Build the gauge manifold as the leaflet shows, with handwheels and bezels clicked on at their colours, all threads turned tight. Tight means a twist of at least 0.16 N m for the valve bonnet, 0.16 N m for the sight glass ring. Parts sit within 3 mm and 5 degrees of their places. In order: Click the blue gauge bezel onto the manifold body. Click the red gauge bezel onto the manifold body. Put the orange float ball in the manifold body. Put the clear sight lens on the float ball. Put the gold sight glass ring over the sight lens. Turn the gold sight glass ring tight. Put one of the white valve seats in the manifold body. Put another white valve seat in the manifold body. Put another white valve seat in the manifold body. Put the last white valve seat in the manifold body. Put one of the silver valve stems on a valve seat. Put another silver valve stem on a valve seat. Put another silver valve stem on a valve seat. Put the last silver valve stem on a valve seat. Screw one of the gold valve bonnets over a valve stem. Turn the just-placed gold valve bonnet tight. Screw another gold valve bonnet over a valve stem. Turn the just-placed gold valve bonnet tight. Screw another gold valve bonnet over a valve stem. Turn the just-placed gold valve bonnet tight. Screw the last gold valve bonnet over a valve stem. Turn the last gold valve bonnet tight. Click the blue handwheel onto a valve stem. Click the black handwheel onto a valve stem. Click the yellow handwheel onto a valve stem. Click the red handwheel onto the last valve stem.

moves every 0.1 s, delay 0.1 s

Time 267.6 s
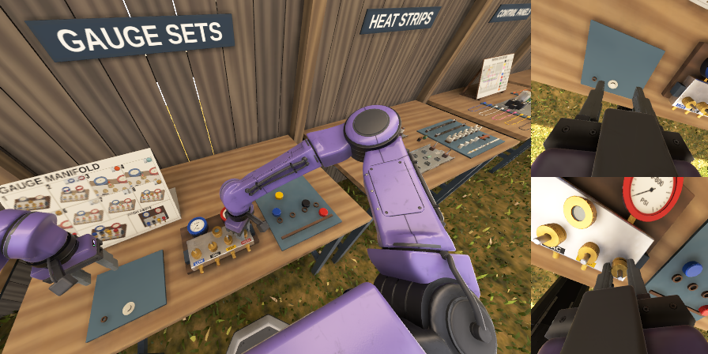C546 R480647323500600500559500580027e551547326 L391627287500600500583500556050e369562207

R500500500500568500500
R500500500500568500500e484479488
R500500500500568500500
R500500500500568500500e482479484
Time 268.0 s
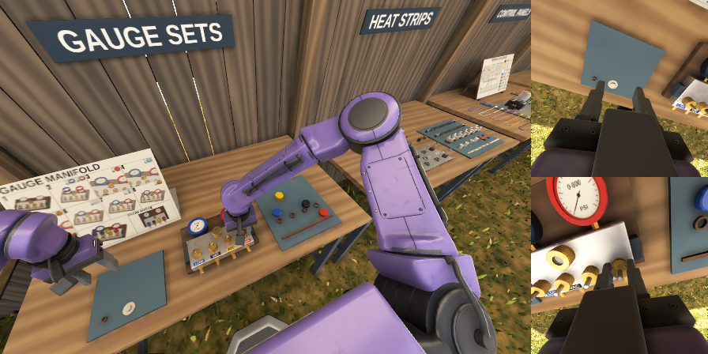C546 R480647323500600500599500511027e545539322 L391628287500600500583500556050e369562207

R500500500500568500500
R500500500500568500500e479480481
R500500500500568500500
R500500500500555500500
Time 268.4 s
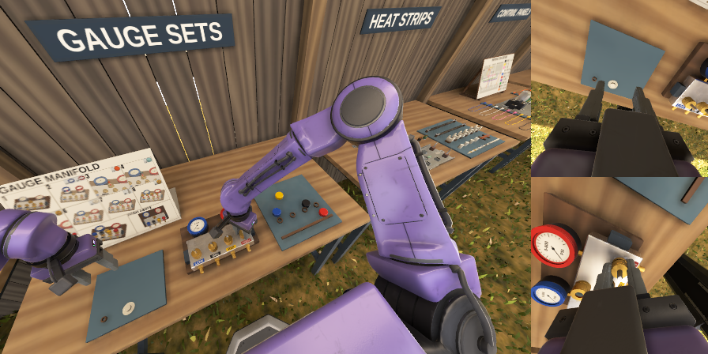C546 R480647323500600500575500434027e538531315 L391627287500600500583500556050e369562207

R500500501500534500500
hold
hold
hold
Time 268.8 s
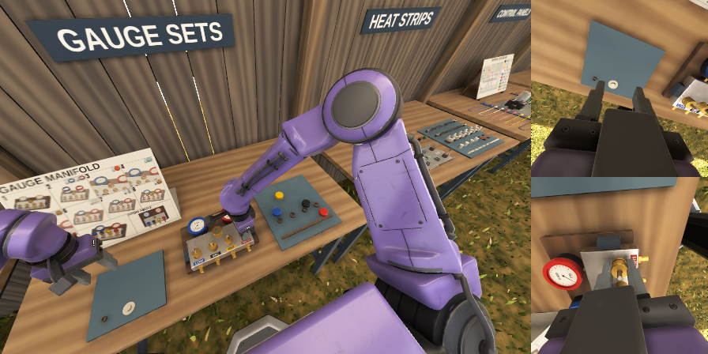C546 R480647323500600500552500415027e534529312 L392627287500600500583500556050e369562207

R500500500500499500510
R500500500500499500509
R500500500500496500500
R501500500500477500500
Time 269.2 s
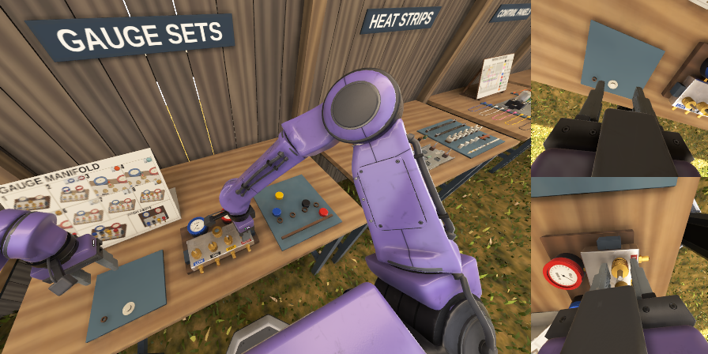C546 R480647323500600500554500416036e534529312 L391627287500600500583500556050e369562207

R501499500500455500500
R501500500500438500500e521517520
R500500500500433500500
R500500500500432500500e522523521
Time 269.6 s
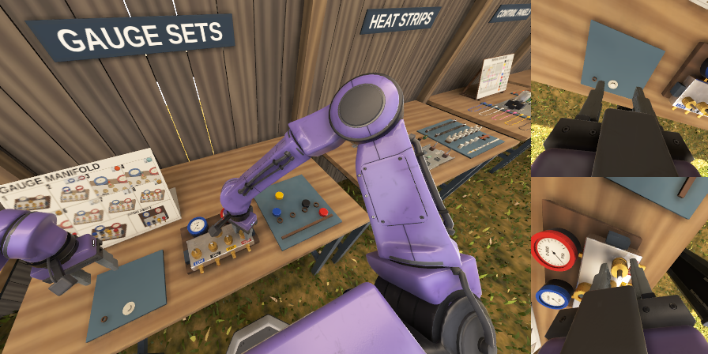C546 R480647323500600500593500463036e540534317 L391627287500600500583500556050e369562207

R500500500500433500500
R500500500500433500500e520525517
R500500500500433500500
R500500500500432500500e517525514
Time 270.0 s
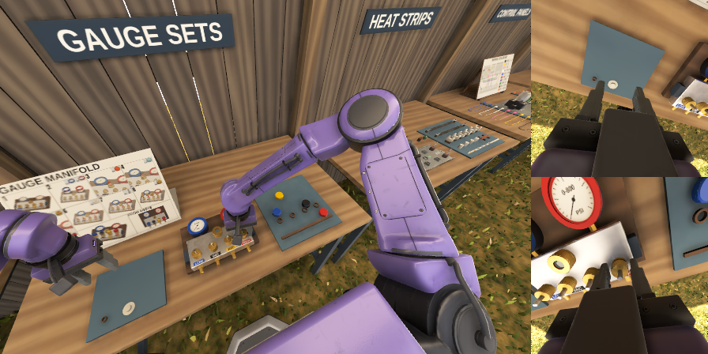C546 R480647323500600500590500543036e547542323 L391627287500600500583500556050e369562207

R500500500500432500500
R501501500500432500500e514524511
R501501500500432500500
R500500500500432500500e512522508
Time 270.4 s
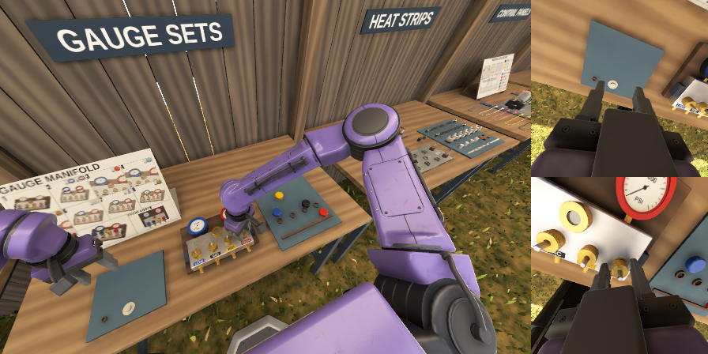C546 R480647323500600500530500596036e552550327 L391628287500600500583500556050e369562207

R500500500500432500500
R500500500500432500500e509520506
R500500500500432500500e510522506
R500500500500433501500
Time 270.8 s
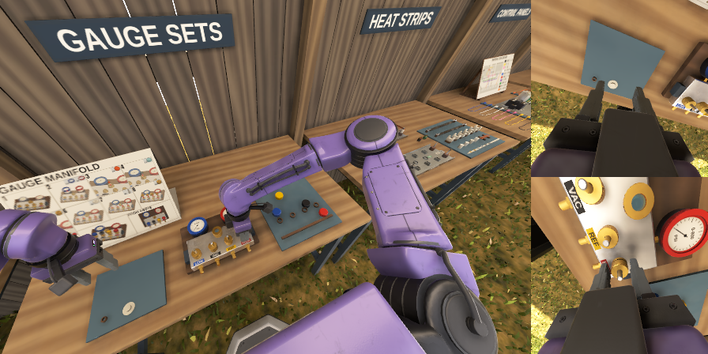C546 R480647323500600500450500586036e556557329 L391628287500600500583500556050e369562207

R500500500500433501500
R500500500500432500500e507517503
R500500499500432500500
R500500500500432500500e505518502
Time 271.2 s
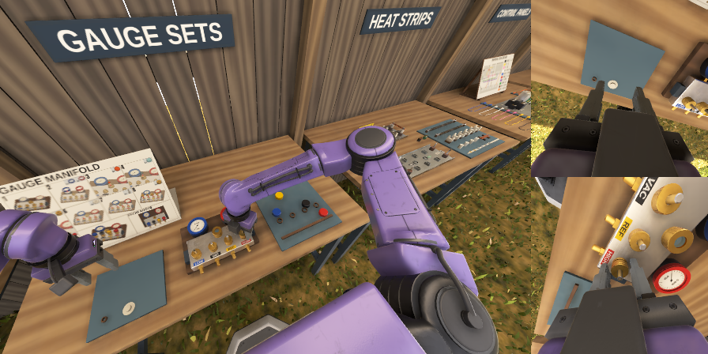C546 R480647323500600500402500522036e558563331 L391628287500600500583500556050e368562207

R500500500500432500500
R500500500500432500500e507519502
R500500500500432500500
R500500500500432501500
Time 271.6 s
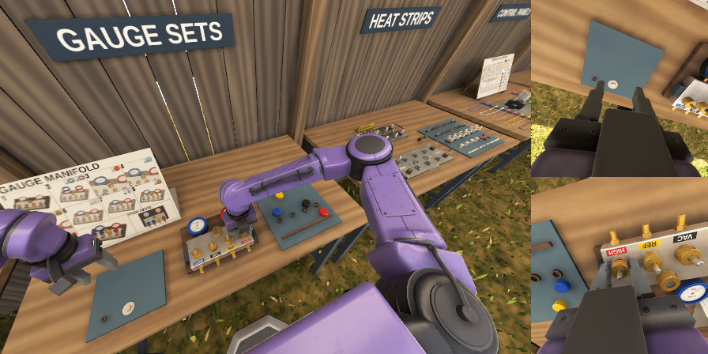C546 R480647323500600500418500443036e560570331 L391628287500600500583500556050e369562207

R500501500500432501500e505516500
R500500499500432500500
R500500500500436500500e504516500 Le500503500
R500499500500455500500
